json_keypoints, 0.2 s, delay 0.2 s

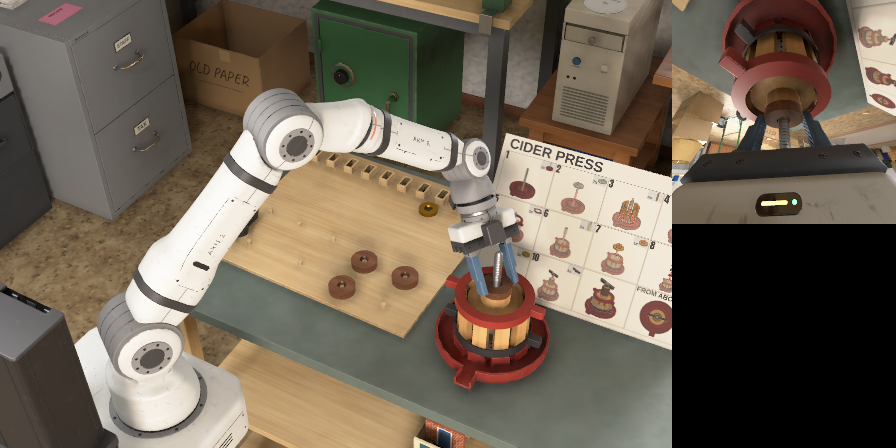R 509 -415 159, -28 -45 -85, 85 -53 0, 52. Base. Camera -603 -826 1303, 63 42 -65, 52 -85 -5
{"arm": {"points": [542.7, -360.6, 260.2, 478.1, -395.4, 158.6, 539.4, -433.9, 158.6]}, "base": [0.0, 0.0, 0.000]}

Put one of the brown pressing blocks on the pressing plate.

{"arm": {"points": [542.1, -361.4, 258.9, 470.9, -391.9, 157.2, 545.7, -438.9, 157.3]}, "base": [0.0, -0.1, 0.000]}
